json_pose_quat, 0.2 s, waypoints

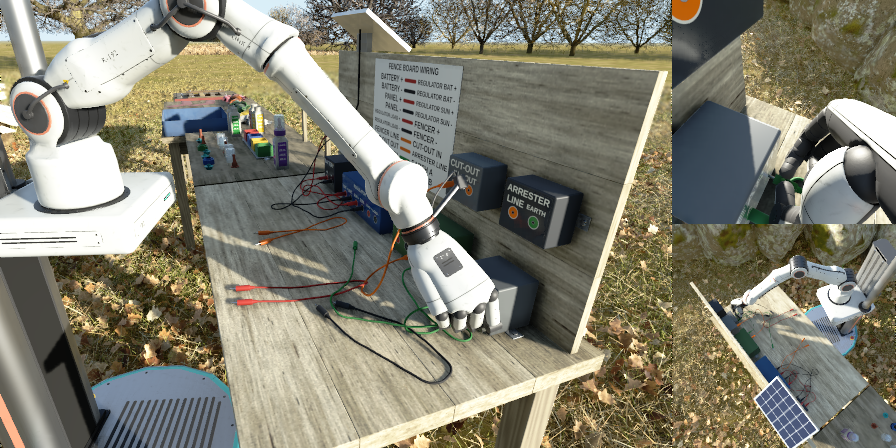R 813 -215 28, 32 30 -90, 35 -92 -19, 0, tips 22 55 154, 26 80 157, 9 64 90, -15 61 80, -32 59 73. Base. Camera 520 -806 495, 6 91 -42, 100 -7 0
{"arm": {"position": [0.813, -0.215, 0.028], "rotation": [0.128, -0.961, -0.156, -0.188], "gripper": 0.000, "thumb": [0.022, 0.055, 0.154], "index": [0.026, 0.080, 0.157], "middle": [0.009, 0.064, 0.090], "ring": [-0.015, 0.061, 0.080], "little": [-0.032, 0.059, 0.073]}, "base": [0.000, 0.000, 0.000]}

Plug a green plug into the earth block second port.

{"arm": {"position": [0.814, -0.213, 0.028], "rotation": [0.127, -0.961, -0.159, -0.186], "thumb": [0.022, 0.056, 0.153], "index": [0.026, 0.078, 0.156], "middle": [0.009, 0.064, 0.091], "ring": [-0.015, 0.061, 0.081], "little": [-0.032, 0.059, 0.074]}}
